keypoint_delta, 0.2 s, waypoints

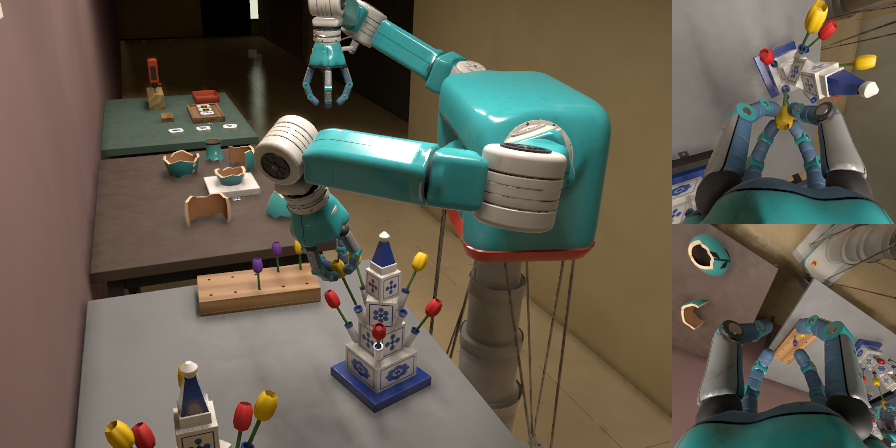R -19 308 1407, 0 100 1, 4 1 -100, 39, tips 0 -26 123, 26 0 123, 0 27 123, -26 0 123. L 1 430 830, 30 92 26, 42 -37 83, 16, tips 0 15 123, 15 0 123, 0 -15 123, -15 0 123. Base. Camera 679, 0 40 92, 100 0 0

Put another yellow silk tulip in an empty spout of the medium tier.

R500500500499500505500500496t500500500i500500500m500500500r500500500 L504511503494506488507495512t500498499i496500498m500504498r504500498
